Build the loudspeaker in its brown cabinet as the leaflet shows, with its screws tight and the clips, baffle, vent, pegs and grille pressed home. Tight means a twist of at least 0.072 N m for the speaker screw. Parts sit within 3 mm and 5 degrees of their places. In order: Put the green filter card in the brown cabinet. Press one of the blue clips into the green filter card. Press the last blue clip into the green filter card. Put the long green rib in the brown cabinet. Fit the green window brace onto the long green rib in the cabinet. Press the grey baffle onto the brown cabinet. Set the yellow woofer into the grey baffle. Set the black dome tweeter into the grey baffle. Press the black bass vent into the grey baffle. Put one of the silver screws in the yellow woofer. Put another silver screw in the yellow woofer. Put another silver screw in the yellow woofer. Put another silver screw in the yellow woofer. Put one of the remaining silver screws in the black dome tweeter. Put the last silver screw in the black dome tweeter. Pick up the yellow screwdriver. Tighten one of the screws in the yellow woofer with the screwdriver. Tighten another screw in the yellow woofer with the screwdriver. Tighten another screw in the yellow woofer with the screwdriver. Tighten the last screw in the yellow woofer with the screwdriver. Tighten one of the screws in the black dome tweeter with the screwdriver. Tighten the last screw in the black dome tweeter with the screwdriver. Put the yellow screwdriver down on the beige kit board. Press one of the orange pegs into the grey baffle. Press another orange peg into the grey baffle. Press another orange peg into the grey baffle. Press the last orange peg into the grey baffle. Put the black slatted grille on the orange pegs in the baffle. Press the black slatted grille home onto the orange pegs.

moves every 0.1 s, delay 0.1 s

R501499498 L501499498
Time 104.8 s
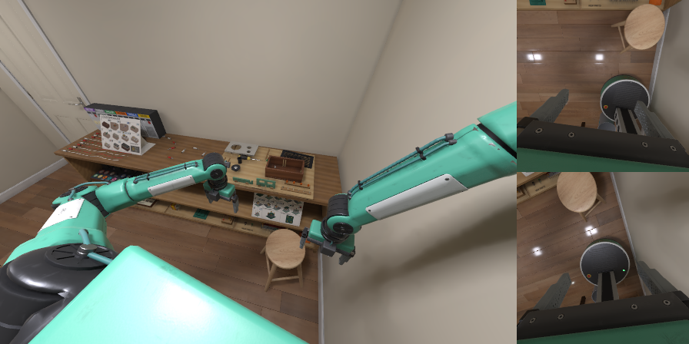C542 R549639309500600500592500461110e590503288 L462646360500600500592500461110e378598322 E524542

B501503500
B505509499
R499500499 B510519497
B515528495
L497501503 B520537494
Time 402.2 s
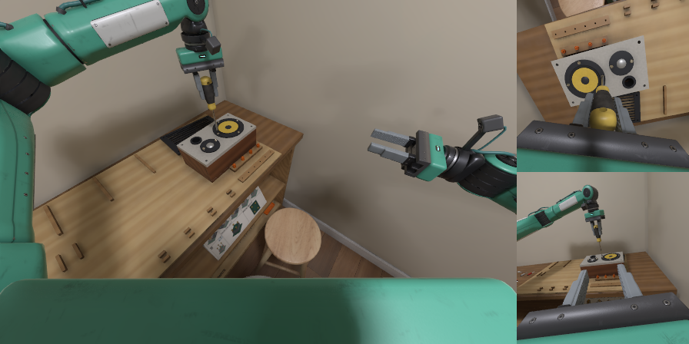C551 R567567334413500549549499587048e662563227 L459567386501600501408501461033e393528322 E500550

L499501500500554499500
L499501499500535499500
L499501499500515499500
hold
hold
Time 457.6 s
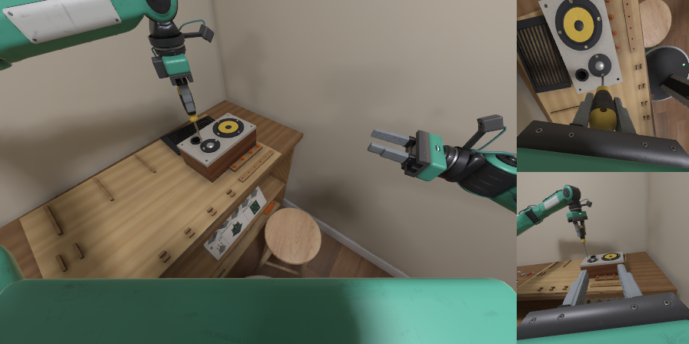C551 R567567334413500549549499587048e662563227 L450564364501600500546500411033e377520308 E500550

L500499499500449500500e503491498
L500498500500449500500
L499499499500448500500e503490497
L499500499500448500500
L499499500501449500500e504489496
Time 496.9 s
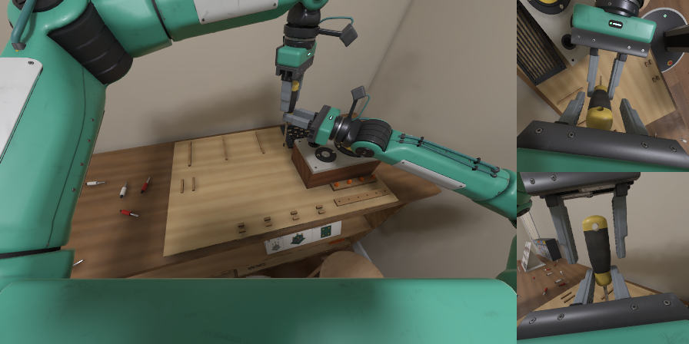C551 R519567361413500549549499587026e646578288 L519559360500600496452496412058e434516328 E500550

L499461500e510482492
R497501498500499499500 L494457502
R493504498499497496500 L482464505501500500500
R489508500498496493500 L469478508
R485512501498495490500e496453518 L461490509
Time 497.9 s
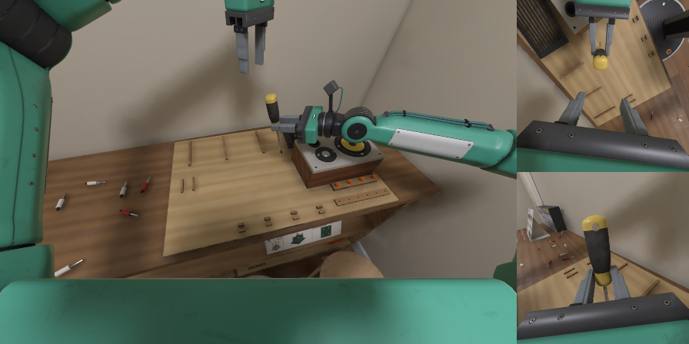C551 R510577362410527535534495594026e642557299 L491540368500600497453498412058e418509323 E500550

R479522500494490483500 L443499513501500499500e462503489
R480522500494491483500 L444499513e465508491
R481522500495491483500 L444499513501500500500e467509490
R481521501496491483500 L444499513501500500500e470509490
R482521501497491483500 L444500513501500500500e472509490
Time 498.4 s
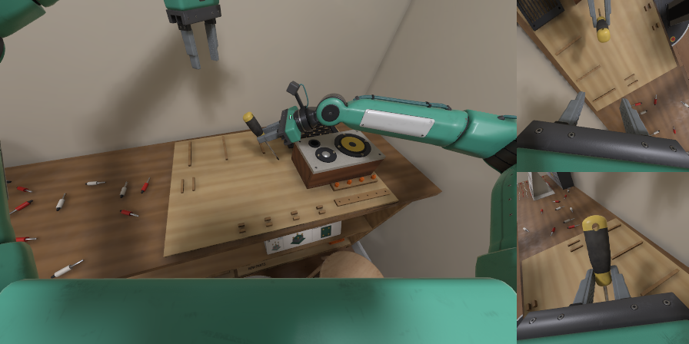C551 R500590362419556515516496599026e629554312 L462540375501600499452500412058e398510316 E500550

R482521501497491483500 L445499513501500500500e475509490
R483521501499491483500 L453499510501500500500e480508492
R483521502500491483500 L465499507e487506495
R484521502501491483500 L480499504
R484520503502490483500 L492499501
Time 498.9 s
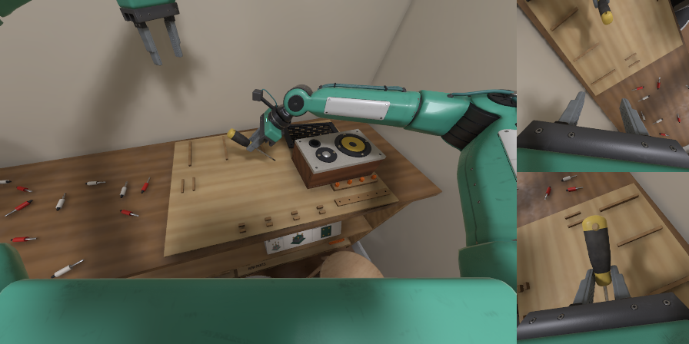C551 R491602363439579501498497600026e611549325 L438540380502600500452501412058e386514310 E500550

R485520503503490482500
R485519503503491482500
R485519503503491483500
R484519503503491483500e450493512
R485519503502491483500e448495510 L501499499
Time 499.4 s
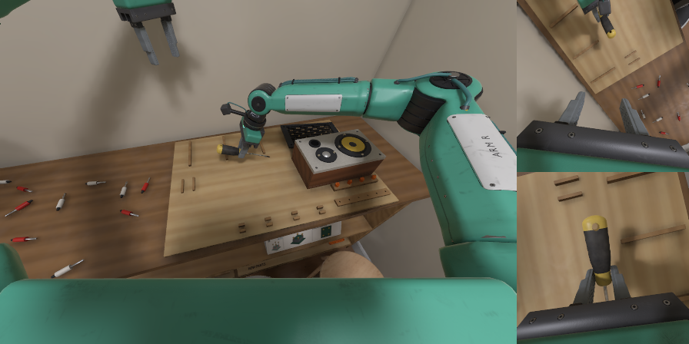C551 R482613366467594496479496598026e588545334 L437540381501600500452501412058e385514310 E500550

R485518503502491483500e449497507
R488515503502492485500
R491511502502494489500
R496506501502496494500
R499502500
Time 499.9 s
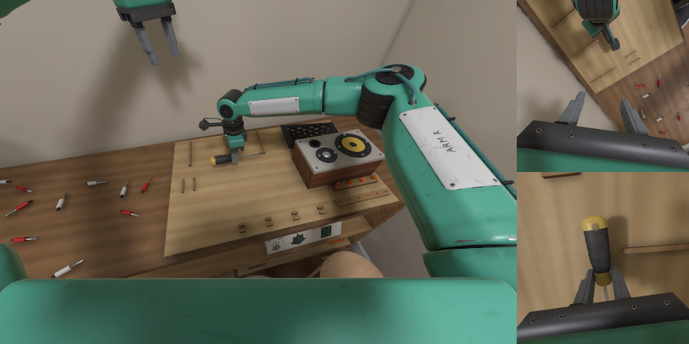C551 R476621367493600497465501594026e565543337 L437541381501600500452501412058e385514310 E500550

hold
R501498499500500500500
hold
hold
hold
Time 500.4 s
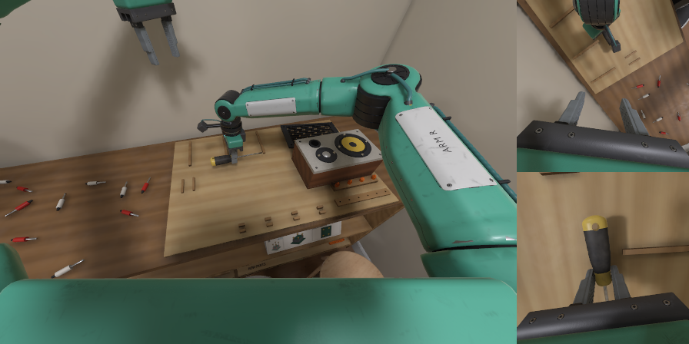C551 R476621368494600497464500593026e563543337 L437541381501600500452501412058e385514310 E500550

hold
L503499499
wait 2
L502499498
hold
R501500499
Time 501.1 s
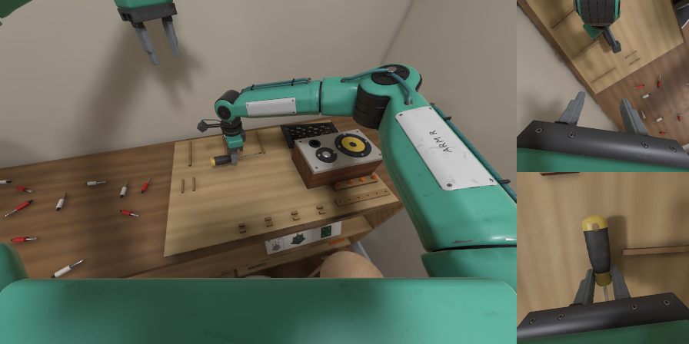C551 R476621368494600497464500593026e563543337 L438541381501600500452501412058e385514310 E500550

R501505499
R501510499500501500500
R500513499
R500514499
R501514499
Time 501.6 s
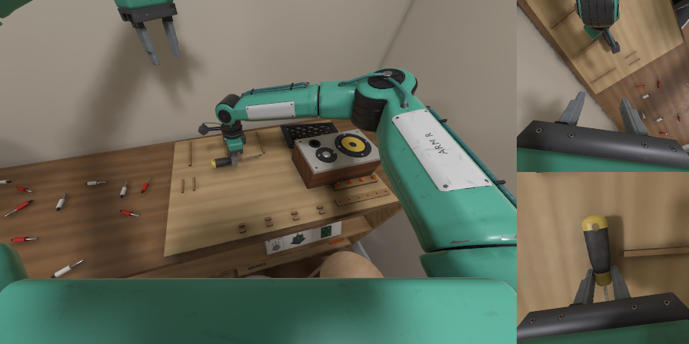C551 R475625368494600497465501594026e562545337 L438541381501600500452501412058e385514310 E500550

R501511499
R501506498e496501500
Re496498500
R501501499500500499500
hold
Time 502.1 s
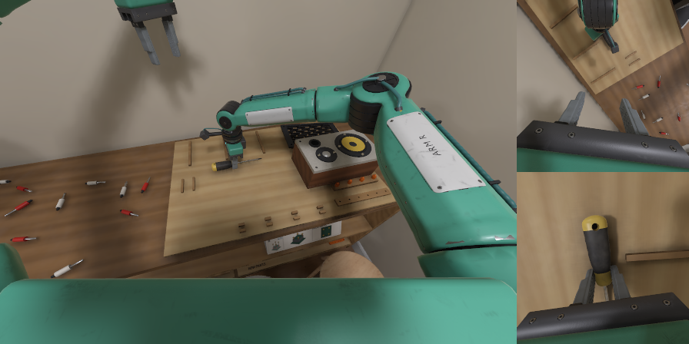C551 R475629368494600497465500594026e561547337 L438540381501600500452501412058e385514310 E500550

L501499499
R501501499501500500518
hold
R501500499
hold
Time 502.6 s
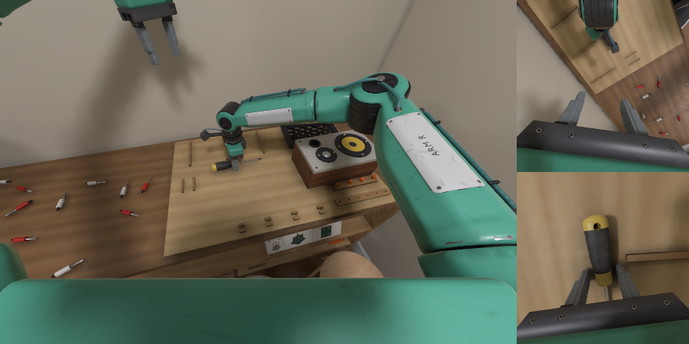C551 R475630368494600498465500594044e561547337 L438540381501600500452501412058e385514310 E500550

R501497499
R501490499
R501481499
R506474497500503500500
R513471495500506500500
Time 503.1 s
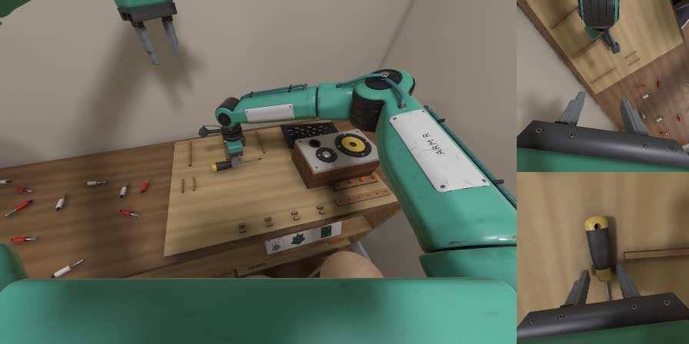C551 R475625367494600498466500594044e562545337 L438540381501600500452501412058e385514310 E500550

R524476493500512501500
R533482490500516502500e535484495
R538486488500518502500e539485493
R538486488500519502484e539486491
R538487488500519502500e539487489
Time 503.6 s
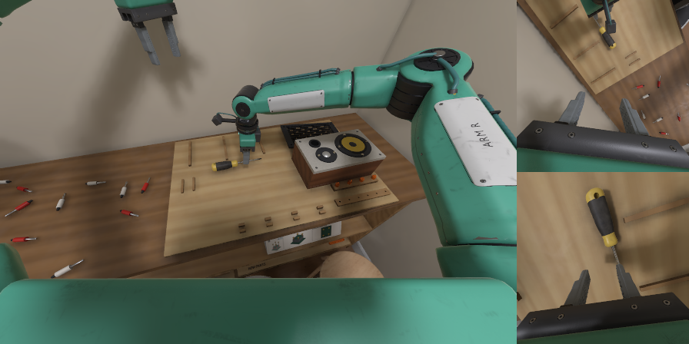C551 R488616364492600500487499599044e577536335 L438540381501600500452501412058e385514310 E500550

R537487489500519502500
R538487489500519501500
R538487489500519501500
R538486488500519501500e536489482
R538486489500518502500e536489480
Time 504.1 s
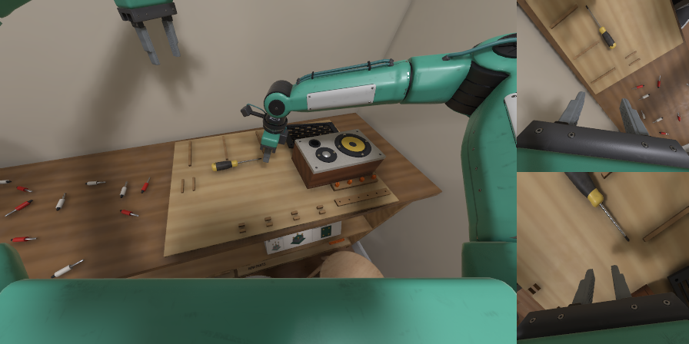C551 R507609359489599504522498598028e598529328 L438540381501600500452501412058e385514310 E500550

R537487489500518502500e535491479
R538489489500519501500e533494479
R538490488500519501500e533495477
R538491489500519501500e532497476
R538492489500519501500e531499475
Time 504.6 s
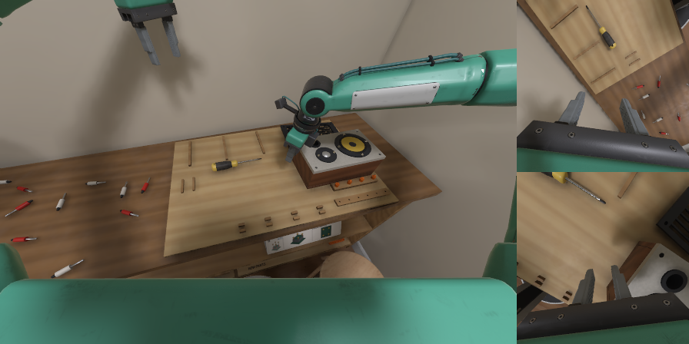C551 R529603353488599509556499583028e617524316 L438540381501600500452501412058e385514310 E500550

R537494489501518501500e530500474
R537496489501518501500e530502473
R538497489501519501500e529504472
R538498489501519501500e528506471
R538499489501519500500e526507471
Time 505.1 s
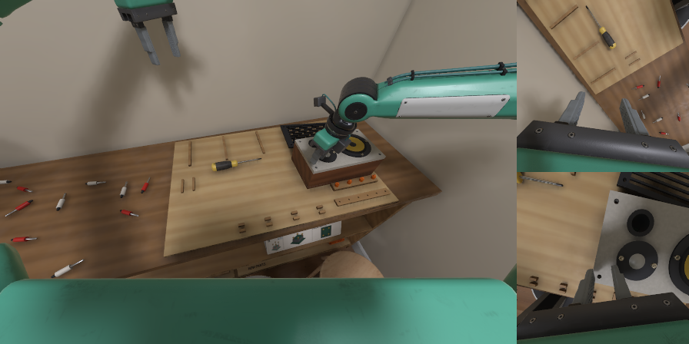C551 R547601348489598514579500562028e634524301 L438540381501600500452501412058e385514310 E500550

R538501488501519500500e524509471
R537503489501518500500e523511471
R533509490501516500500e520513475
R527517492501514500500e515515482
R517530495501509500500
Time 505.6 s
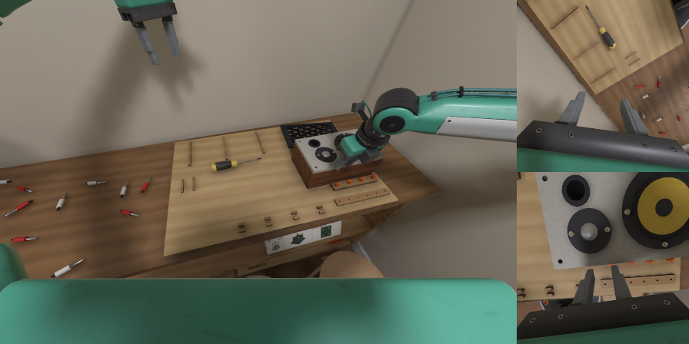C551 R567603343494598519595500530028e647530285 L438540381501600500452501412058e385514310 E500550

R507539497e505525503
R501536498500501500500
R500526498
R500512499
R499503499
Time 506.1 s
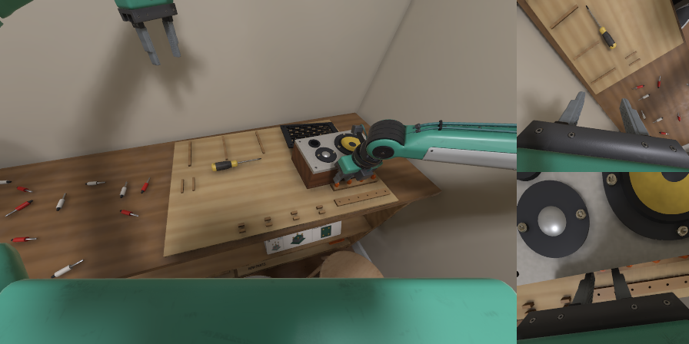C551 R570619342495598520597500525028e650539285 L438541381501600500452501412058e385514310 E500550

R499499499
hold
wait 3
R499500500
hold
hold
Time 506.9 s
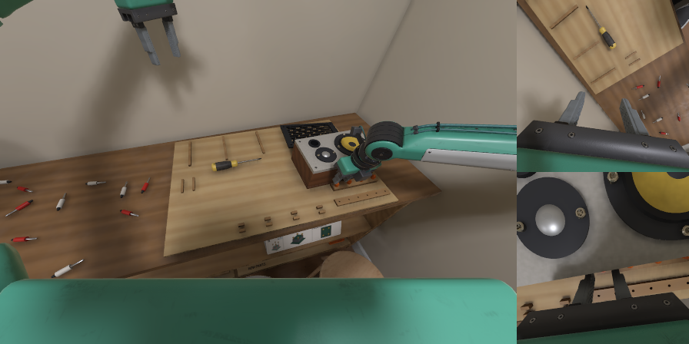C551 R570620342495598520597500525028e649540285 L438540381501600500452501412058e385514310 E500550

hold
R500505498
R499512498
R499515499
R499513500
R500508499
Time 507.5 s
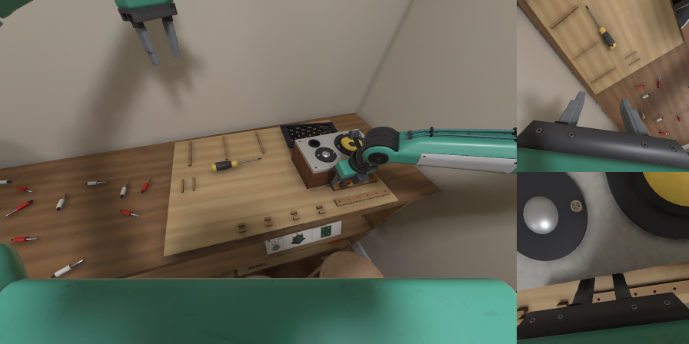C551 R570624342495598520597500525028e649541287 L438540381501600500452501412058e385514310 E500550

hold
hold
hold
R499499499500500500472
hold
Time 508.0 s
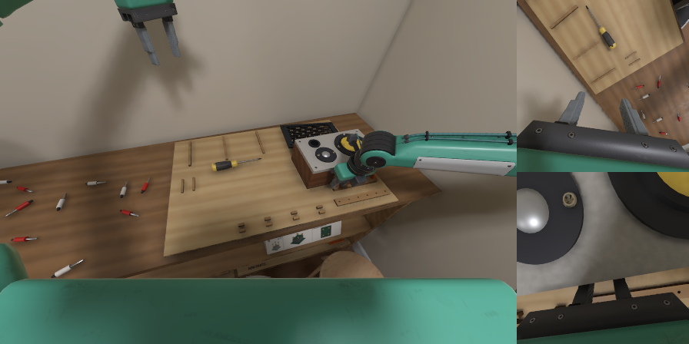C551 R570627342495598520597500525028e649542287 L438540381501600500452501412058e385514310 E500550

hold
hold
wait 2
R500497499
R500490499
R500481499
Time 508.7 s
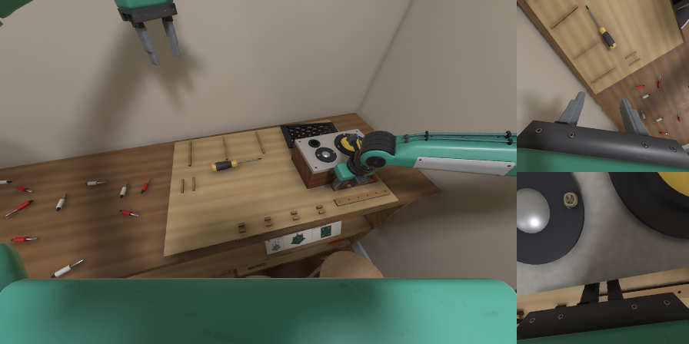C551 R570627342495598520597500525012e649542287 L438540381501600500452501412058e385514310 E500550

R500467499e501487494
R500456499e501483492
R500451501e501483492
R502453505e500486494
R509464516500502499500e499489498
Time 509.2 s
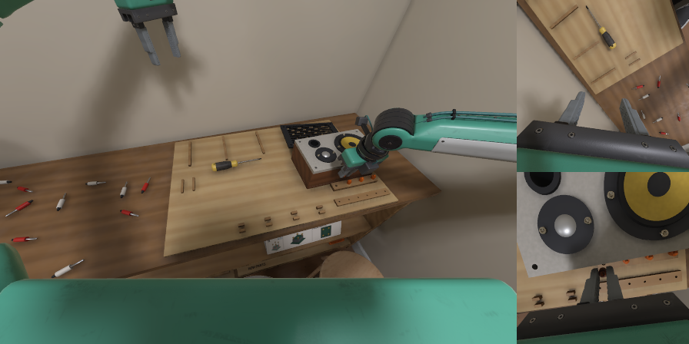C551 R570609342495598520597500525012e650536283 L438541381501600500452501412058e385514310 E500550

R515476527500504500500e497494503
R520488537500506500500e494496509
R523494543500507500500e492496513
R524498546501507499500e491497516
R525498546501506500500e490498517
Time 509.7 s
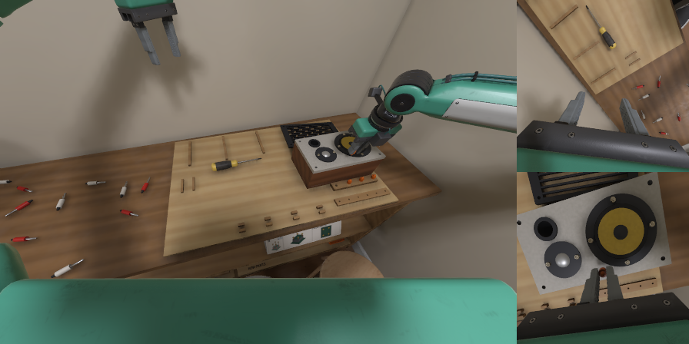C551 R578598357496598520599500517012e648532284 L438540381501600500452501412058e385514310 E500550

R525498546501506500500
R525498546501507499500
R524499544500507499500
R522501541500506500500
R517504530501505500500e488501517
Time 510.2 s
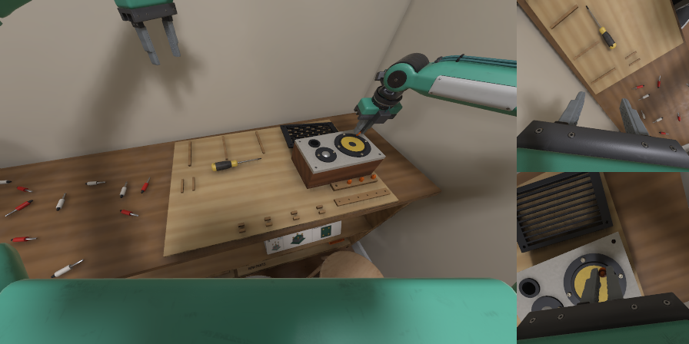C551 R591597382499598520600500505012e642532293 L438540381501600500452501412058e385514310 E500550

R510506518
R504504507501501499500
hold
hold
hold
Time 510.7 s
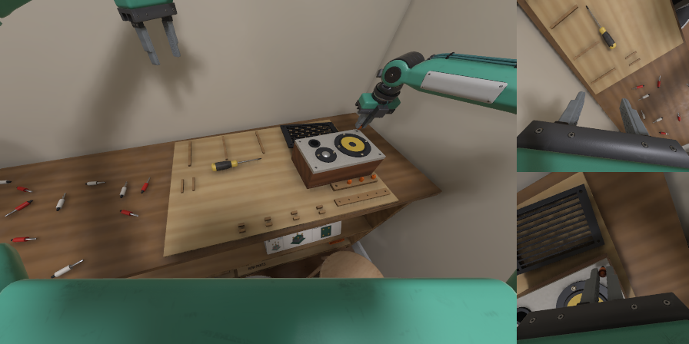C551 R596600391500598520600500501012e639533298 L438540381501600500452501412058e385514310 E500550

R499505499
R499510499
R499508499
hold
hold
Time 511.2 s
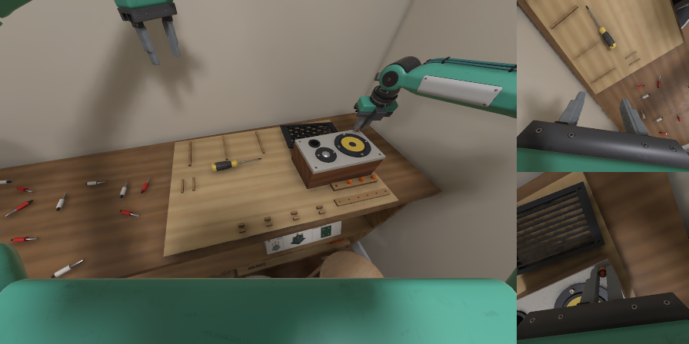C551 R596602391500598521600500501012e639534299 L438540381501600500452501412058e385514310 E500550

R499505499
R499510499
R500514499
R500517499
R500517499
R500515499
